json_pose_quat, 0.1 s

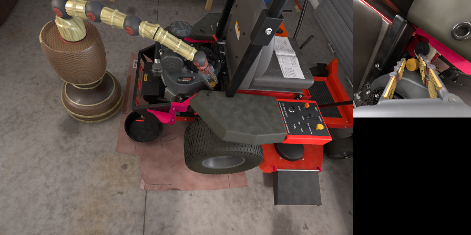R 989 -272 661, 53 6 -84, -67 -59 -46, 41. Camera 613 -1182 1727, 10 51 -86, 99 -1 11
{"arm": {"position": [0.989, -0.272, 0.661], "rotation": [0.150, -0.859, 0.430, -0.235], "gripper": 0.041}}

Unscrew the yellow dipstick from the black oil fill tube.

{"arm": {"position": [0.992, -0.270, 0.663], "rotation": [0.117, -0.904, 0.329, -0.246], "gripper": 0.056}}
